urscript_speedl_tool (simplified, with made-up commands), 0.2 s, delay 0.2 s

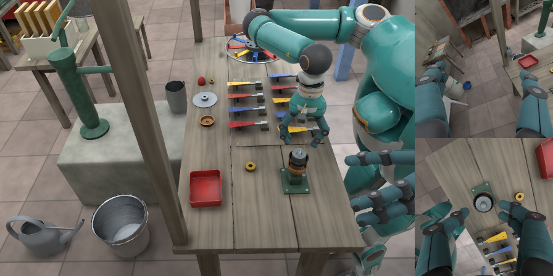R 202 650 615, -5 99 -13, -93 0 37, 52, tips 0 -35 146, 12 34 147, -12 34 147. L 185 389 278, -90 42 9, 27 39 88, 126, tips 0 75 145, 12 -74 147, -12 -74 147. Camera 1657, -6 71 70, 100 9 0

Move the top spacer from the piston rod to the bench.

right: speedl(in_tool([0.001, -0.002, 0.001, 0.00, 0.00, 0.00]), a=5)
right: rq_move(150)
right: set_thumb([0.000, 0.000, 0.000])
right: set_index([0.000, 0.000, 0.000])
right: set_middle([0.000, 0.000, 0.000])
left: speedl(in_tool([0.000, 0.000, 0.000, 0.00, 0.00, 0.00]), a=5)
left: rq_move(0)
left: set_thumb([0.000, 0.000, 0.000])
left: set_index([0.000, 0.000, 0.000])
left: set_middle([0.000, 0.000, 0.000])
